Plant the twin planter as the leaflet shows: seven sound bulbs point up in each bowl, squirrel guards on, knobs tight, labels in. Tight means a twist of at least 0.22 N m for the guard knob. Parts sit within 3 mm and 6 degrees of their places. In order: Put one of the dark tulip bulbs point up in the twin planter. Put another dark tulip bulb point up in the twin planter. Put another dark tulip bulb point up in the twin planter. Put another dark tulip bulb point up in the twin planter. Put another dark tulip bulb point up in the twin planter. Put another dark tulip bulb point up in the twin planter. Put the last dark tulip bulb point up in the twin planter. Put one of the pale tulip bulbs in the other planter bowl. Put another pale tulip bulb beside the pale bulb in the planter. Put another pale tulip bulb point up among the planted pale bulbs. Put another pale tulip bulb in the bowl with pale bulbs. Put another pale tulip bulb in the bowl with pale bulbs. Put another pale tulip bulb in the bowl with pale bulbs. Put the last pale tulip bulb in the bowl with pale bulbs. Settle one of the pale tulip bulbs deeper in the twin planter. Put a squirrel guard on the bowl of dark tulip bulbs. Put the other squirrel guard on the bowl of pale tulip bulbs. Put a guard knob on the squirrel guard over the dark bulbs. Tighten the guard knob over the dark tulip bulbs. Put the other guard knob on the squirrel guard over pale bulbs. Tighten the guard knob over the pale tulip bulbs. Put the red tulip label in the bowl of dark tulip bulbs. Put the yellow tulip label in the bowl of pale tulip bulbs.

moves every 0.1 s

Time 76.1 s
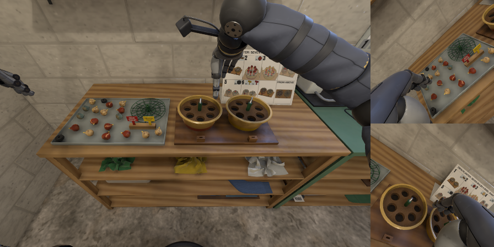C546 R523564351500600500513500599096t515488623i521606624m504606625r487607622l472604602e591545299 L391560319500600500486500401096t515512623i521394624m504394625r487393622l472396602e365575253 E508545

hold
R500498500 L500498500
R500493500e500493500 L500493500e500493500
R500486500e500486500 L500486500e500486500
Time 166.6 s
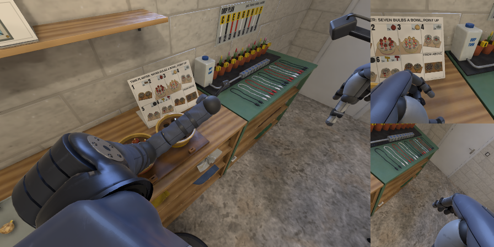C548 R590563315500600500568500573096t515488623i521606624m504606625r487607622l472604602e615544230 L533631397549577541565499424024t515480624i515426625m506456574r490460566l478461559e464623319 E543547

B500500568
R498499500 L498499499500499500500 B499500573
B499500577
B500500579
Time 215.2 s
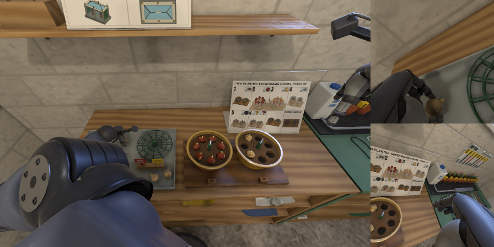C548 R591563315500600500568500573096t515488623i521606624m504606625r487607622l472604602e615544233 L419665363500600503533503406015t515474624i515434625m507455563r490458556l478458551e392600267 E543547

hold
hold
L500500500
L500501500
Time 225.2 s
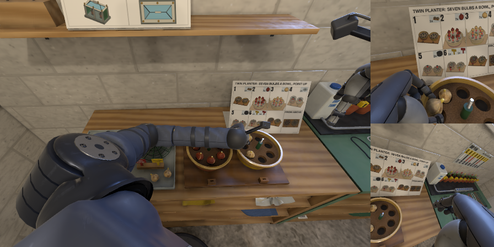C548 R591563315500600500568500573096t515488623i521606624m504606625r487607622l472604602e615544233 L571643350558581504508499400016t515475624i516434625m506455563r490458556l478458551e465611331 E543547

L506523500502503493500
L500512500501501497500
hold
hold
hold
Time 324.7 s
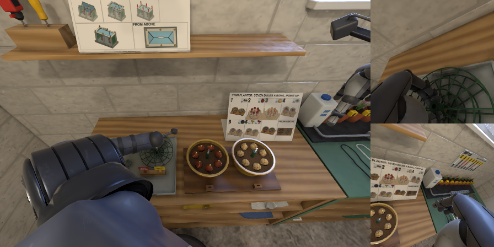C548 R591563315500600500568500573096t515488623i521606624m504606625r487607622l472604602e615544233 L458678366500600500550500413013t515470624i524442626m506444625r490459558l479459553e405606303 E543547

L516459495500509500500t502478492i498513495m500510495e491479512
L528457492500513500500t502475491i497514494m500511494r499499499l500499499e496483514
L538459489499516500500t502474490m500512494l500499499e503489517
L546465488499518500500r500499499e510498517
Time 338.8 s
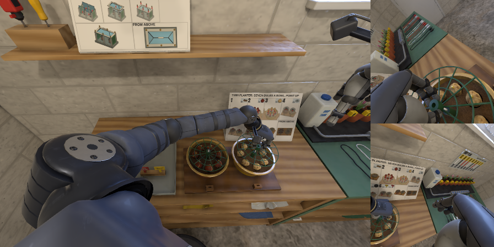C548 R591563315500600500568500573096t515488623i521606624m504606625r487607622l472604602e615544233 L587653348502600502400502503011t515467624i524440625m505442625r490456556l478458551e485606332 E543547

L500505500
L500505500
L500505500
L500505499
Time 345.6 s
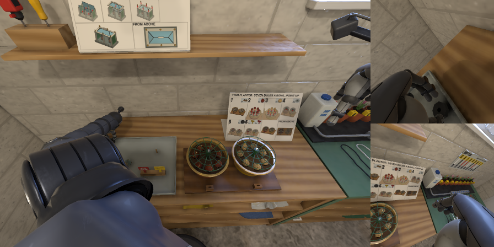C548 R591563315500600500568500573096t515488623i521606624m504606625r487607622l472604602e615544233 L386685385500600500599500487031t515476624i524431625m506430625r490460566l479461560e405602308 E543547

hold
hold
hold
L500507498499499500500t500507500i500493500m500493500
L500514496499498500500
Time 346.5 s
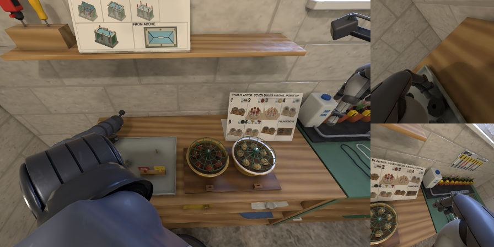C548 R591563315500600500568500573096t515488623i521606624m504606625r487607622l472604602e615544233 L386692384500600499599500488044t515483624i524424625m506423626r490460566l479461560e409606309 E543547

hold
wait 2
Lt500496500i500504500m500505500
Lt500495500i500505500
Lt500495500i500505500m500505500
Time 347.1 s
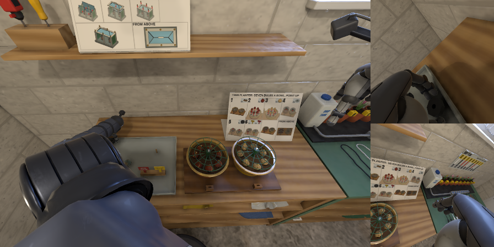C548 R591563315500600500568500573096t515488623i521606624m504606625r487607622l472604602e615544233 L386692384500600500599500488038t515480624i524427625m506427626r490460566l479461560e409606309 E543547

Lt500496500i500505500m500506500
Lt500497500i500505500m500505500
Lt500497500i500505500m500506500
Lt500499500i500505500m500506500
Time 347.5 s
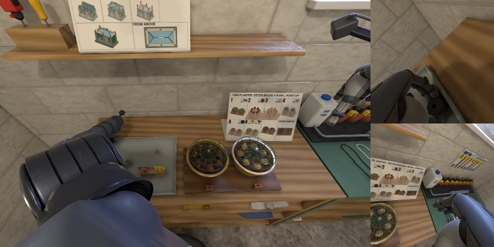C548 R591563315500600500568500573096t515488623i521606624m504606625r487607622l472604602e615544233 L386692384500600500599500488029t515477624i524433625m506433626r490460566l479461560e409606309 E543547

Lt500498500i500501500m500502499
Lt501492498i500502499m500502498r500500499l500499499
Lt501485496i499504498m500504497r500500497l501500497
Lt501485496i499506498m500506497l501500497
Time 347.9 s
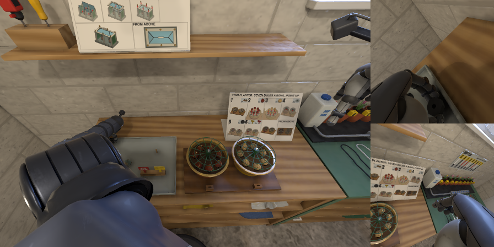C548 R591563315500600500568500573096t515488623i521606624m504606625r487607622l472604602e615544233 L386692384500600500599500488027t515475624i524433625m506434625r490460565l479461558e409606309 E543547

Lt501487497i499507498m500507498r500500497l501499497
L501498500r500500497l501500497
L501488500500501500500r500500497l500500498
L504479499500503500500r500500497l500500498e484485495
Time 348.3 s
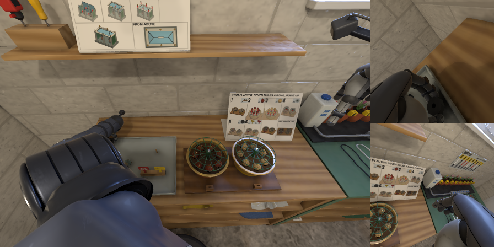C548 R591563315500600500568500573096t515488623i521606624m504606625r487607622l472604602e615544233 L386690384500600500599500488026t515475624i524433625m507434625r490460561l479461555e408605308 E543547

L518478495500508500500e480483490
L535481491501513499500r500499497l500499498e481486486
L549484487501516499500e484490485
L558484485500517499500e488492489
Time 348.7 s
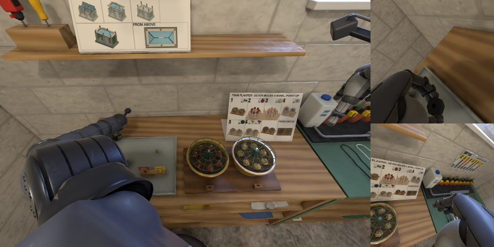C548 R591563315500600500568500573096t515488623i521606624m504606625r487607622l472604602e616544233 L400682381500600501596500471026t515475624i524433625m507434625r490460557l479460552e400599303 E543547

L562485483500518499500r500499499l500499499e492494493
L562485483500519499500e495495496
L561485483500520498500e498496500
L561484483500520498500r499499499l500499499e501498504
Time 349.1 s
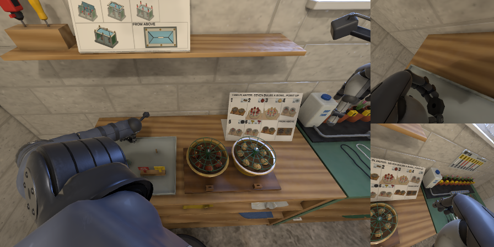C548 R591563315500600500568500573096t515488623i521606624m504606625r487607622l472604602e615544233 L426675373502600501584499446026t515475624i524433625m507434625r490459557l478459552e397597301 E543547

L561483483500520499500e503499507
L561482483500520499500e506501511
L561482483499520499500e509502514
L560483483499521499500
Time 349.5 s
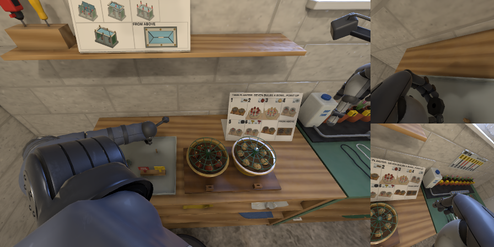C548 R591563315500600500568500573096t515488623i521606624m504606625r487607622l472604602e615544233 L452667366503600500565499424026t515475624i524433625m507434625r490458556l478458551e400597306 E543547

L560482483499522499500
L560482482500522499500
L560482483500522499500
L561483483500522500500
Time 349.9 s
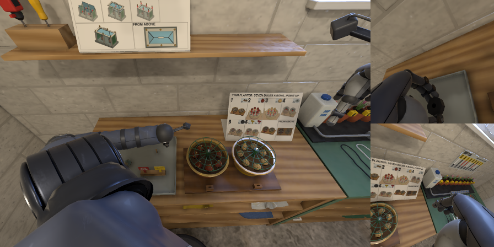C548 R591563315500600500568500573096t515488623i521606624m504606625r487607622l472604602e615544233 L478660358503600499537498407026t515475624i524433625m507434625r490458556l478458551e408603311 E543547

L561484483500523500500e532519515
L562485483500523500500e535518515
L562486484500524500500
L561488485501524501500
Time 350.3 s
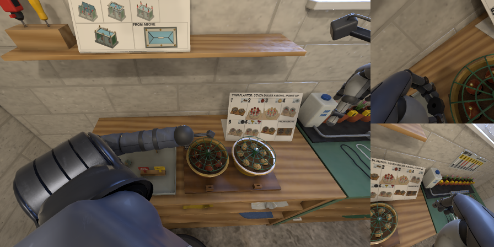C548 R591563315500600500568500573096t515488623i521606624m504606625r487607622l472604602e615544233 L504653351501600499503499400026t515475624i524433625m507434625r490458556l478458551e424612318 E543547

L555492486501522501500
L548495488501520500500
L537500492501518500500
L525504495501515500500
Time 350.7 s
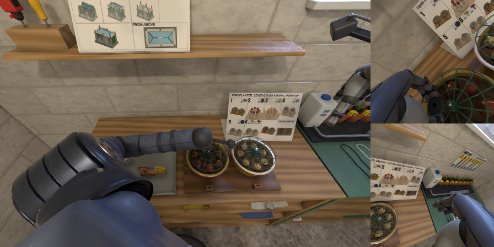C548 R591563315500600500568500573096t515488623i521606624m504606625r487607622l472604602e615544233 L525651346499600501473500404025t515474624i524433625m507435625r490458556l478458551e438617321 E543547

L512504497500509500500
L503502498500503499500
L500500500
hold
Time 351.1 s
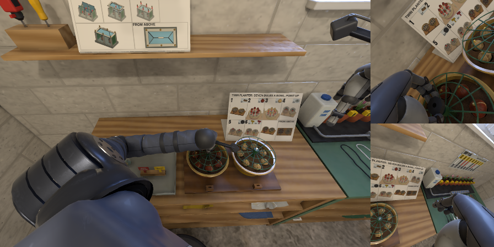C548 R591563315500600500568500573096t515488623i521606624m504606625r487607622l472604602e615544233 L529652346500600501465501406025t515474624i524433625m507435625r490458556l478458551e440617321 E543547

hold
L499501500
L498502500500500499500
L498503500
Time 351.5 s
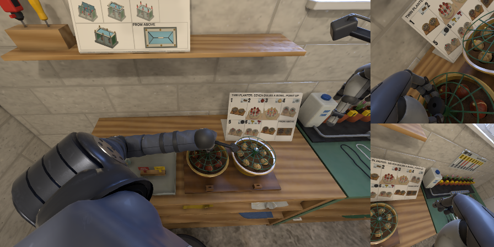C548 R591563315500600500568500573096t515488623i521606624m504606625r487607622l472604602e615544233 L528652346500600501465501406025t515474624i524433625m507435625r490458556l478458551e439617321 E543547

L499504500
L500504500
L501504500
hold
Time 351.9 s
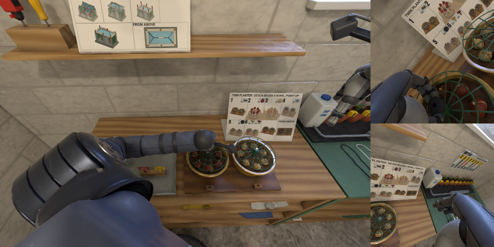C548 R591563315500600500568500573096t515488623i521606624m504606625r487607622l472604602e615544233 L528654346501600501465501406025t515475624i524433625m507435625r490458556l478458551e438617320 E543547

hold
L500500500500512500500e489489508
L501501500500526500500
L501501500500535500500t502489498m500504499r500499500
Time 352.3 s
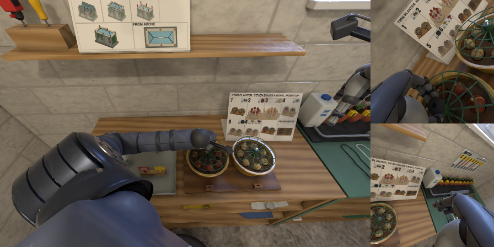C548 R591563315500600500568500573096t515488623i521606624m504606625r487607622l472604602e615544233 L528654346500600501449501414025t515475624i524434625m506435625r490458556l478458551e434612323 E543547

L501500500500539500500
L501501500499542500500t503487497i499507498m499505498
L501501500499544500500t502487497
L501501499500543499500e495465520
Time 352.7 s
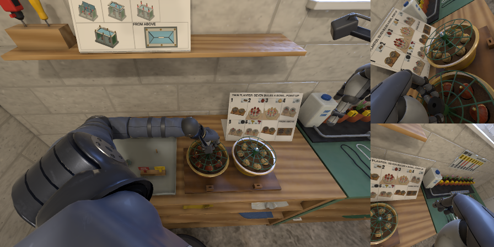C548 R591563315500600500568500573096t515488623i521606624m504606625r487607622l472604602e616544233 L529654346500600500409500459025t516475624i524433625m506436625r490457556l478458551e426599331 E543547

L501500499500540499500
L501501500499538500500
L501501500499538500500
L501500499499539499500
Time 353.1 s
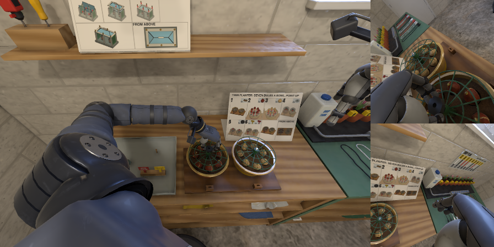C548 R591563315500600500568500573096t515488623i521606624m504606625r487607622l472604602e616544233 L529654346500600500401500516025t516475624i524433625m505436624r490457556l478458551e429591337 E543547

L502501499500540499500t500487497m501503499
L502501499500540500500
L501500498500537500500
L501500498499530500500
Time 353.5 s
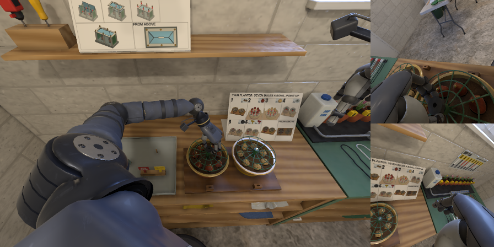C548 R591563315500600500568500573096t515488623i521606624m504606625r487607622l472604602e616544233 L529654346501600499425501566025t516474624i524433625m506436625r490457556l478458551e440594340 E543547

L501498499499517500500
L501496499500506500500
L500496499
hold
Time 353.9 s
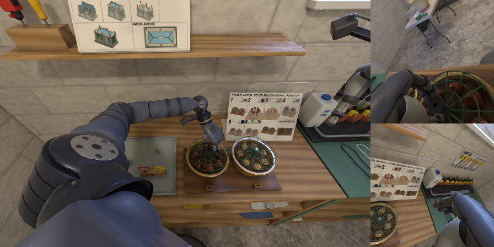C548 R591563314500600500568500573096t515488623i521606624m504606625r487607622l472604602e615544233 L529654345501600499436502577025t516475624i524433625m506436625r490457556l478458551e443594340 E543547

hold
L500499499
hold
L500499499
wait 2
Lt499487497
hold
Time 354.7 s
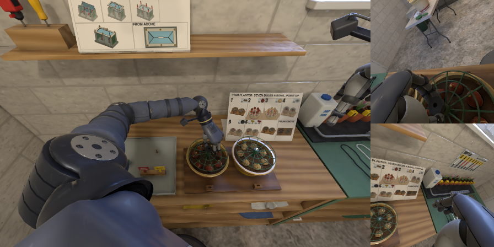C548 R591563315500600500568500573096t515488623i521606624m504606625r487607622l472604602e615544233 L529654346501600499436502577025t516474624i524433625m506436625r490457556l478458551e443595340 E543547

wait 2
Lt500491498i499505499m500502499
Lt500498500i500501500m500501500
Lt500501500i500499500m500499500
L500500500t500502500i500498500m500498500
L500500500t500503500i500496500m500496500
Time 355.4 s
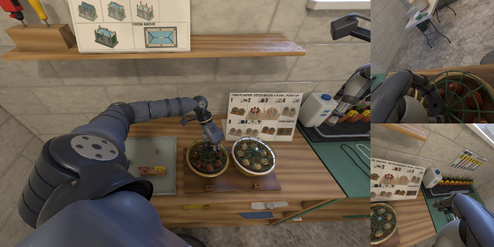C548 R591563315500600500568500573096t515488623i521606624m504606625r487607622l472604602e615544233 L529654346501600499436502577030t515477624i524431625m506434625r490457556l478458551e443595340 E543547

Lt500505500i500494500m500493500r500500501l500500501
Lt500509500i500491500m500488500r500500503l500502503
Lt500507500m500490500r500501503l501502505
Li500495500r500502506l500501503
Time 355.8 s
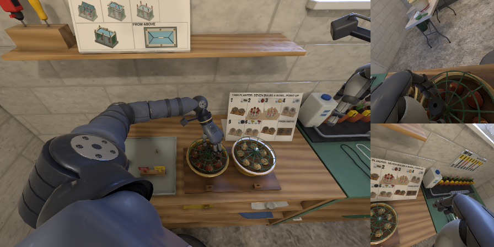C548 R591563315500600500568500573096t515488623i521606624m504606625r487607622l472604602e615544233 L529654346501600499436502577048t515485624i524422625m507422625r490458559l478460555e443595340 E543547

Lr500501504l501502503
Lr500500504l501501503
Lr500500502l501501504
L503500499500497500500r500500502l500500502
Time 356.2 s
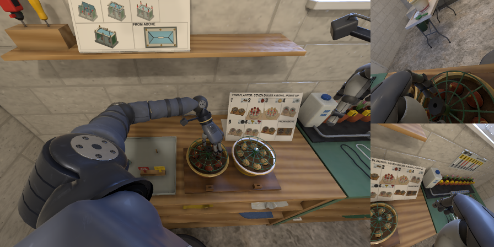C548 R591563315500600500568500573096t515488623i521606624m504606625r487607622l472604602e615544233 L529654346501600499436502577050t515486624i524421625m507421625r490459564l479461559e443595340 E543547

L514500497501489501500r500500502l500500502
L523501495501481501500
L523500495501477501500r500501501
L519500494500476500500
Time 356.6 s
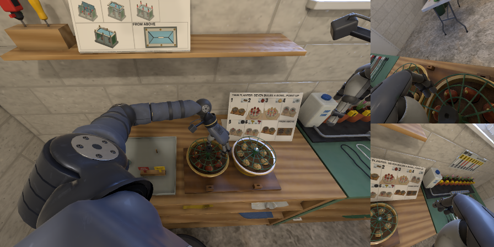C548 R591563314500600500568500573096t515488623i521606624m504606625r487607622l472604602e615544233 L537654345499600500417499556054t512490624i524421625m507421625r490460566l478461560e444596340 E543547

L514500492500476500500t502496500
L508500490500476500500t504494500
L502500489500477499500t507494500
L496501490500476500500t509496500
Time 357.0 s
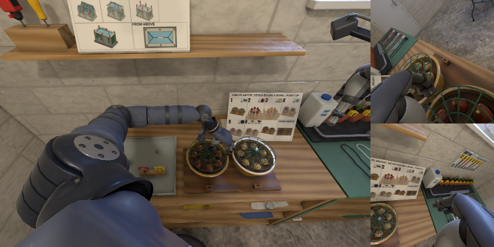C548 R591563314500600500568500573096t515488623i521606624m504606625r487607622l472604602e615544233 L541654342500600500403500525045t511480623i524421625m507421625r490460566l478461560e441596338 E543547

L489501494500476500500t509501501
L485502499500476500500t507505501
L484501506500476500500t503506501
L485501512500476500500t499507501
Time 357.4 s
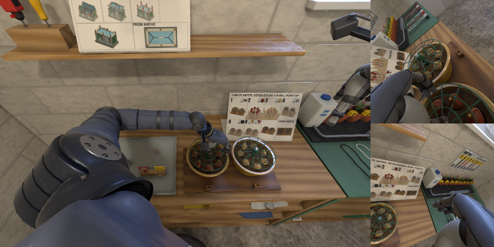C548 R591563315500600500568500573096t515488623i521606624m504606625r487607622l472604602e616544233 L536654343500600500401500489047t522483624i524421625m507421625r490460566l478461560e434596336 E543547

L488501516500477500500t497506500
L491500519500477500500t494504500
L495500521500477500500t492503500
L499500522501477500500t491499500
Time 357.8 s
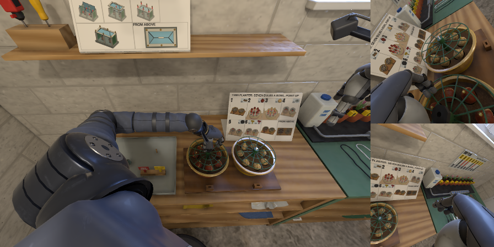C548 R591563315500600500568500573096t515488623i521606624m504606625r487607622l472604602e616544233 L532654350500600500410500456059t519494625i524421625m507421625r490460566l478461560e430597334 E543547

L504501520501476500500t491494500
L508500516500476500500t494490499
L511500509500477500500t498489499e520516497
L512500503500477500500t502489500
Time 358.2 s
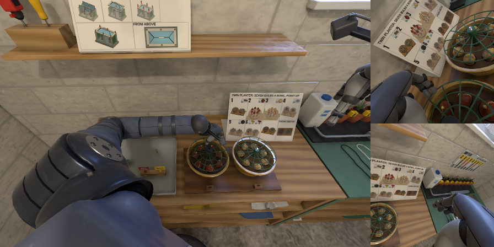C548 R591563314500600500568500573096t515488623i521606624m504606625r487607622l472604602e616544233 L535654356500600500431500428052t507488623i524421625m507421625r490460566l478461560e436603332 E543547

L510499497500477500500t505491500
L506500491500476500500t508495501
L501501487500476501500t509501501
L496502485500480501500t508506501
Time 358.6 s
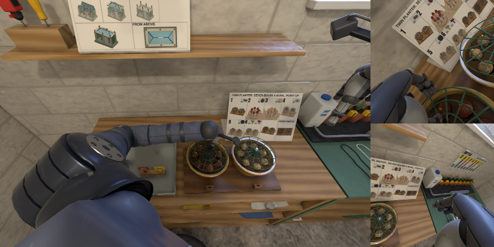C548 R591563314500600500568500573096t515488623i521606624m504606625r487607622l472604602e615544233 L536654354501600500459501409039t515475623i524421625m507421625r490460566l478461560e443611328 E543547

L492502484500488501500t506510501
L489502486t502512501
L486502491t497514501
L484502497t494512501
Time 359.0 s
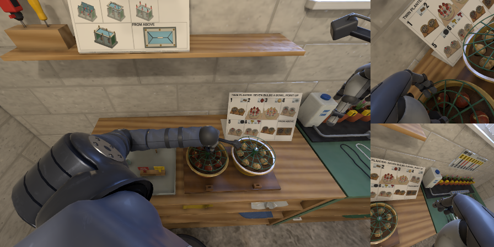C548 R591563315500600500568500573096t515488623i521606624m504606625r487607622l472604602e615544233 L532654350501600501466501406050t522486624i524421625m507421625r490460566l478461560e442613326 E543547

L485502503t493508500
L487501508t491503500
L491501513t491498500
L497501515t493494500e496492506
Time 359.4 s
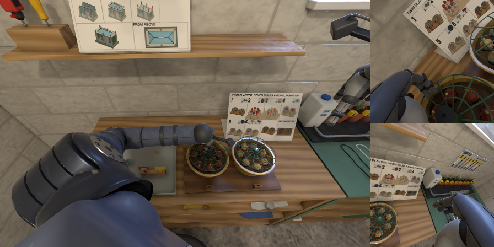C548 R591563315500600500568500573096t515488623i521606624m504606625r487607622l472604602e616544233 L527654353500600501466501406059t513494624i524421625m507421625r490460566l478461560e438611327 E543547

L503500514t497492500
L508500511t500492500
L513500507t503492500
L515500502t505493500
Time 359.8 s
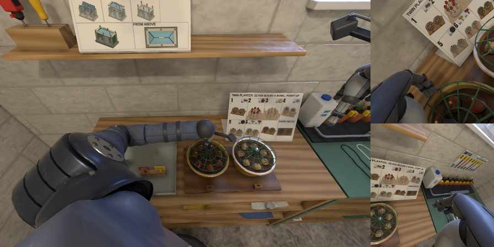C548 R591563315500600500568500573096t515488623i521606624m504606625r487607622l472604602e616544233 L531654358500600500465500406051t507486624i524421625m507421625r490460566l478461560e440610328 E543547

L515500497t507494500
L514501491t509498501
L511501486t509502501
L506502483t508506501
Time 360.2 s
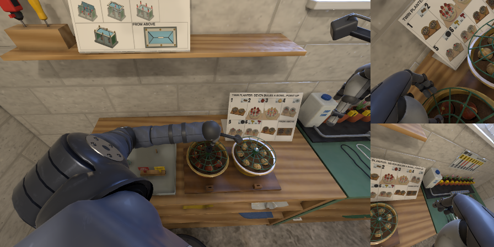C548 R591563314500600500568500573096t515488623i521606624m504606625r487607622l472604602e615544233 L535654355500600500465500406041t516477624i524421625m507421625r490460566l478461560e445612328 E543547

L499502483t505509501
L494502484t502510501
L489502488t499511501
L485501492t496510500
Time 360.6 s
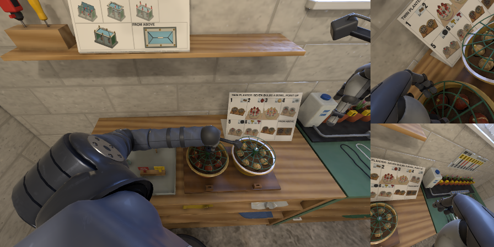C548 R591563315500600500568500573096t515488623i521606624m504606625r487607622l472604602e615544233 L533655350500600500466500406051t522487625i524421625m507421625r490460566l478461560e443613327 E543547

L484501498t494506500
L486501504t493502500
L489500510t492498500
L493500513t495496500
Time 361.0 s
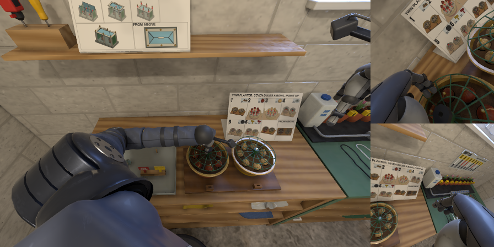C548 R591563315500600500568500573096t515488623i521606624m504606625r487607622l472604602e616544233 L528655352500600500465500406059t516495625i524421625m507421625r490460566l478461560e438611327 E543547

L498500515t495493500
L503500514t498491500
L508499513t500489500
L513500509t503489500
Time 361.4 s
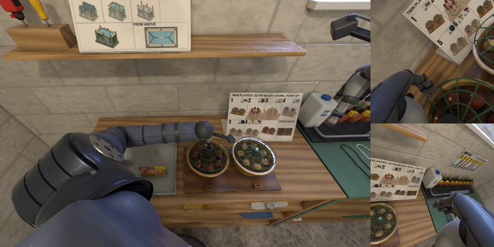C548 R591563315500600500568500573096t515488623i521606624m504606625r487607622l472604602e616544233 L529655357500600500465500406053t508489624i524421625m507421625r490460566l478461560e439610328 E543547

L516500503t506490500
L517500497t508493500e514503502
L514500491t509498500
L511500486t508503500
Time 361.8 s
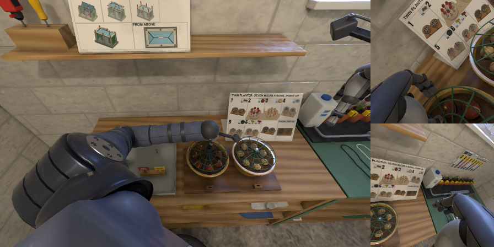C548 R591563314500600500568500573096t515488623i521606624m504606625r487607622l472604602e615544233 L534655356500600500465500406041t514476623i524421625m507421625r490460566l478461560e444612328 E543547

L506501483t506506501
L499501483t504509501
L493501485t500509501
L489501490t497509501
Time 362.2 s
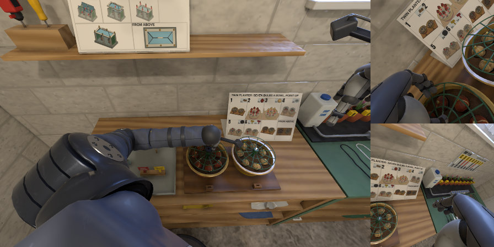C548 R591563315500600500568500573096t515488623i521606624m504606625r487607622l472604602e615544233 L534655351500600500466500406046t522482624i524421625m507421625r490460566l478461560e444613327 E543547

L486501494t494509500
L485501496t493507500
L487501491t491504500
L491501487t491500500
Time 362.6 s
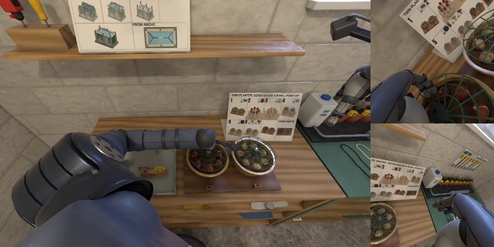C548 R591563315500600500568500573096t515488623i521606624m504606625r487607622l472604602e615544233 L529655347500600500466500406055t515490624i524421625m507421625r490460566l478461560e440613326 E543547

L495501491t497497500
L499500497t501496500
hold
hold
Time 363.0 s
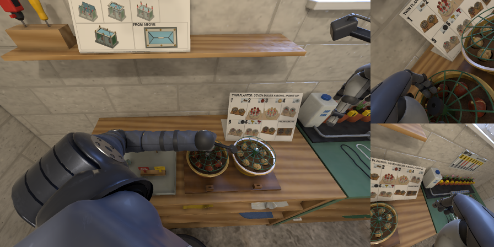C548 R591563315500600500568500573096t515488623i521606624m504606625r487607622l472604602e615544233 L528655346500600500465500406051t514487624i524421625m507421625r490460566l478461560e438613325 E543547

hold
L498500511
L496499521
L497499523499501500500
